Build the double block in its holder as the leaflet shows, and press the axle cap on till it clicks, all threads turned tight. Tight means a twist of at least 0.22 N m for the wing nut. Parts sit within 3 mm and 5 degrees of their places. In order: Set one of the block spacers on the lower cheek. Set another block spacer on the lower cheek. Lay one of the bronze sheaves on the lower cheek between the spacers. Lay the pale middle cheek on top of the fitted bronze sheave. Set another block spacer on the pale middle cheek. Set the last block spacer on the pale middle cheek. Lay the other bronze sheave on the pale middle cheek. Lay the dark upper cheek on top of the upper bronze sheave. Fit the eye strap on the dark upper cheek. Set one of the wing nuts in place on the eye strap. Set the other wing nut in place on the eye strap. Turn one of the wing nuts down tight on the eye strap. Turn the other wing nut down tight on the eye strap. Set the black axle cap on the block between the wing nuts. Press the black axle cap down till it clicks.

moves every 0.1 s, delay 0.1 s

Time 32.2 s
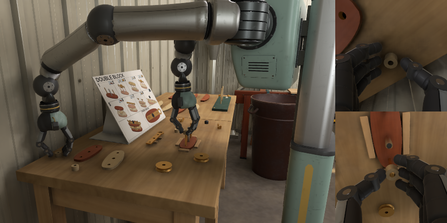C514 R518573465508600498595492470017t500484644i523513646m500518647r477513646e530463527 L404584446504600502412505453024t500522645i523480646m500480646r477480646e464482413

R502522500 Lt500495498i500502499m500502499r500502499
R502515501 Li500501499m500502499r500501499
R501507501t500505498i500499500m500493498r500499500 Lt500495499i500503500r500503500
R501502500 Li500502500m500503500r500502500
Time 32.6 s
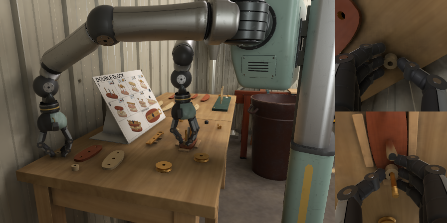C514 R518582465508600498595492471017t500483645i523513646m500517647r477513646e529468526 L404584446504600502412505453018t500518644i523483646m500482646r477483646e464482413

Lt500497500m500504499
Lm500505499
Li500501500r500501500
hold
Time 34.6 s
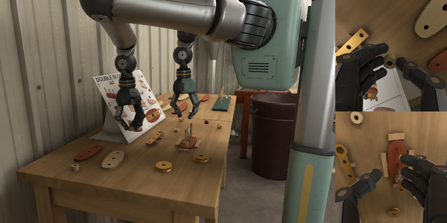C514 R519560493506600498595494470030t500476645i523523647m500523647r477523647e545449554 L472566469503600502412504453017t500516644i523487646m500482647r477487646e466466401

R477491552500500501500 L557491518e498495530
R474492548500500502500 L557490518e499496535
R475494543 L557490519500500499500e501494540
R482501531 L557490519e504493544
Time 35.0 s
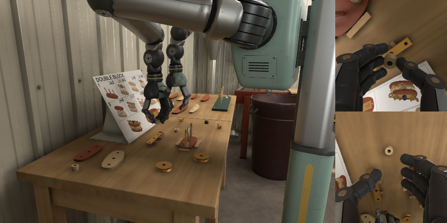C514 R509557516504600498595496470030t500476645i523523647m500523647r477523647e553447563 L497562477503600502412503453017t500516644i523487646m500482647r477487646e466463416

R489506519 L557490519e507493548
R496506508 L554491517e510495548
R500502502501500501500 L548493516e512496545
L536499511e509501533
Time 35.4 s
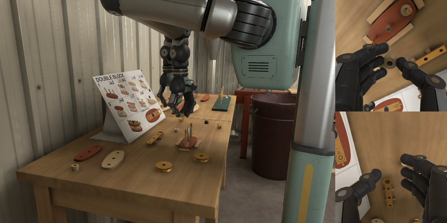C514 R504559523504600498595496470030t500476645i523523647m500523647r477523647e553448564 L520558485503600502411504454017t500516644i523487646m500482647r477487646e471460438

L523503507501500499500e506504520
L511503503
hold
hold
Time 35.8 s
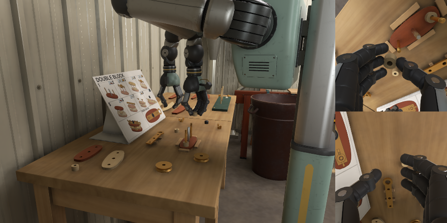C514 R504559523503600499595497470030t500476645i523523647m500523647r477523647e553448564 L529559488504600502412504454017t500516644i523487646m500482647r477487646e473461444

hold
hold
hold
R501499499 L500500499
hold
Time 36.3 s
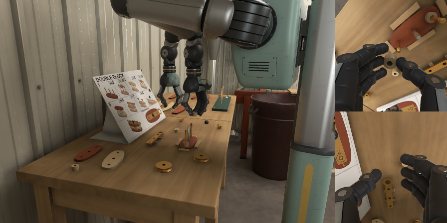C514 R504559523503600499595497470030t500476645i523523647m500523647r477523647e553448564 L528559488504600502412505454017t500516644i523487646m500482647r477487646e472461444

R501499498 L500500499
hold
hold
hold
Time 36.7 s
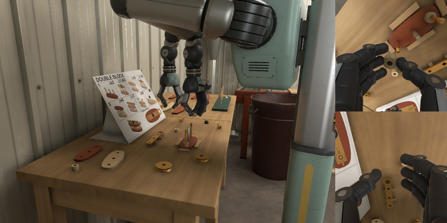C514 R504559523503600499595497470030t500476645i523523647m500523647r477523647e553448564 L528559487504600502412505454017t500516644i523487646m500482647r477487646e472461443

L496506496501500499500
L491512493502500498500
L492514493501500498500
L497513496m500507498
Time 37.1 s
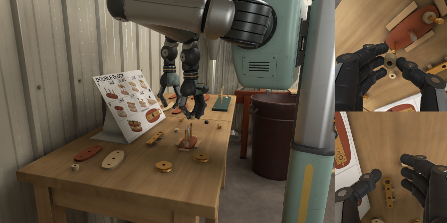C514 R504559523503600499595497470030t500476645i523523647m500523647r477523647e553448564 L525563485506600504412507454017t500516644i523487646m500482647r477487646e470466438

L500511499
L501509500
L502505500
L501501499501500500500
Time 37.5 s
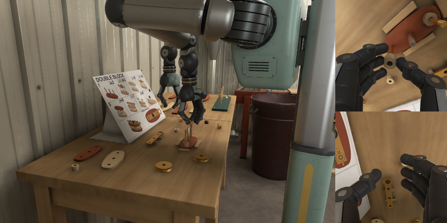C514 R504559523503600499595497470030t500476645i523523647m500523647r477523647e553448564 L525567485507600504412507454016t500516644i523487646m500482647r477487646e469469439

hold
L501499499
L501501500
L501508500
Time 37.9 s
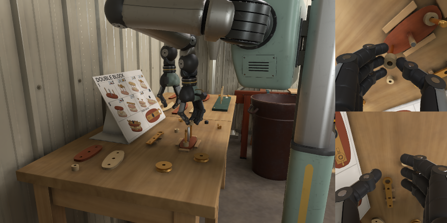C514 R504559522503600499595497470030t500476645i523523647m500523647r477523647e553448564 L525568485507600504412508454016t500516644i523487646m500482647r477487646e469469438

L501516500
L501523500
L501526500
L501523499
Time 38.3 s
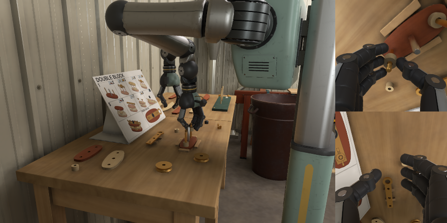C514 R504559523503600499595497470030t500476645i523523647m500523647r477523647e553448564 L525577485507600504412508454016t500516644i523487646m500482647r477487646e469477440

L501515499500500500500
L501508499e501503502
R501499500 Le500499500
hold
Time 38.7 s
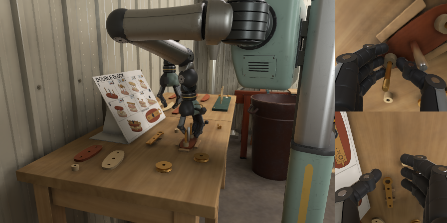C514 R504559523503600499595497470030t500476645i523523647m500523647r477523647e553448564 L525582485507600504412508454016t500516644i523487646m500482647r477487646e469479441

hold
L501500500t500498500m500505498
Lt500499500m500502500
Lt500500499m500499500
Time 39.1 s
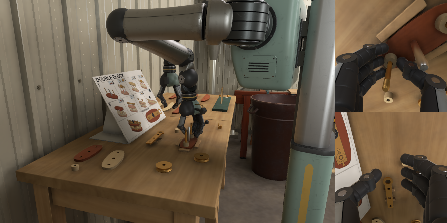C514 R504559523503600499595497470030t500476645i523523647m500523647r477523647e553448564 L525582485507600504412508454017t500517645i523487646m500482647r477487646e469480441

L501497499t500500499i500499500r500499500
L501491499t500501500i500498500m500499500r500498500
L501483499t500502500m500499500
L501474500t500504500i500496500m500497500r500496500
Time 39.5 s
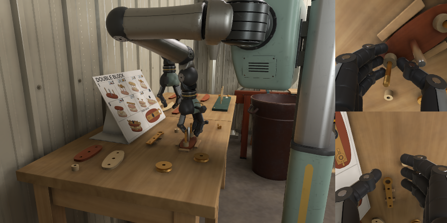C514 R504559523503600499595497470030t500476645i523523647m500523647r477523647e553448564 L525578485507600504412508454020t500518644i523486646m500480647r477486646e469477440

L501467500t500506500i500493500m500495499r500493500
L501464500i500493500m500497499r500493500
L502466499i500495501r500495501e502475494
L501473499e502478494
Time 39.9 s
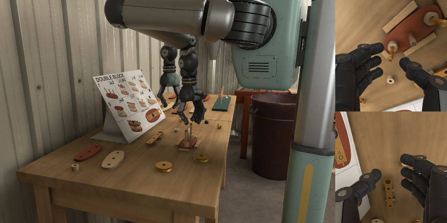C514 R504559523503600499595497470030t500476645i523523647m500523647r477523647e553448564 L525563485507600504412508454029t500523644i523479646m500477646r477479646e469466437

L501481500
L501490500i500499500r500499500
hold
Lt500501500
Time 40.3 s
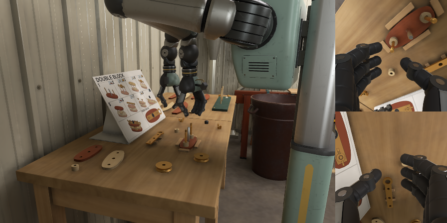C514 R504559523503600499595497470030t500476645i523523647m500523647r477523647e553448564 L525558485507600504412508454029t500524644i523477647m500477646r477477647e470462436

hold
hold
B492505500
B480514500
B467522500
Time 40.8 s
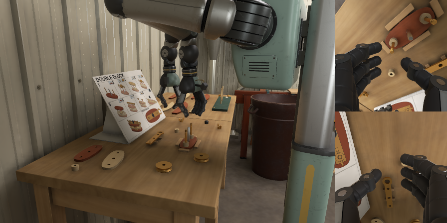C514 R506560520503600498595496470030t500476645i523523647m500523647r477523647e555448560 L526559483507600503412508454030t500525644i523477647m500477646r477477647e472462432

B459527500
B458528501
B463525501
B472518500
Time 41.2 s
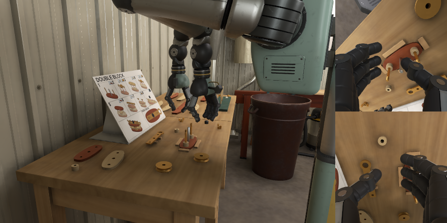C514 R515558500503600499596497471030t500476645i523523647m500523647r477523647e561448545 L535558462506600505412508454030t500525644i523477647m500477646r477477647e478462417

B486509500
hold
hold
hold
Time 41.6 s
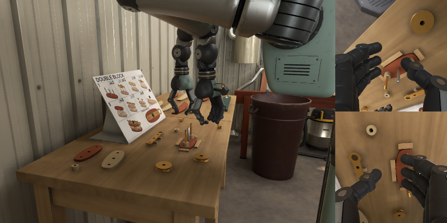C514 R516559496503600499595497471030t500476645i523523647m500523647r477523647e565448537 L537559459507600504412508454030t500525644i523477647m500477646r477477647e482462409

hold
hold
hold
hold
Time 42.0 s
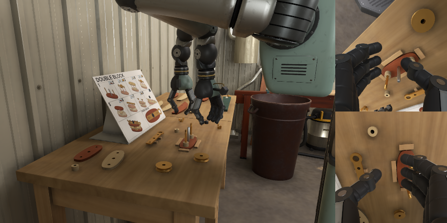C514 R517559495503600499596497471030t500476645i523523647m500523647r477523647e565448537 L537558458507600504412508454030t500525644i523477647m500477646r477477647e482462409

hold
hold
R499505506 L494502493500504500500t500501500i500499500m500499500r500499500
R498511512t500499500i500501500m500501500r500501500 L486505485500509501500t500505500i500495500m500495500r500495500
